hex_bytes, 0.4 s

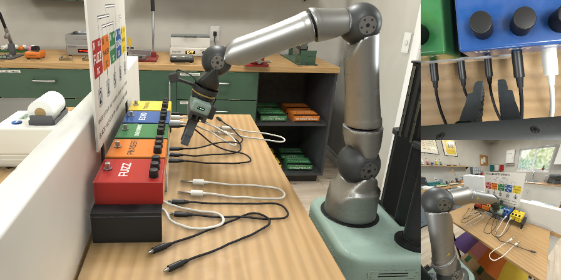R -56 354 947, -34 94 -3, -7 0 100, 18. Camera 409, 1 35 94, 100 -3 0

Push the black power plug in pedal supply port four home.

8547655037F575A7FEA86
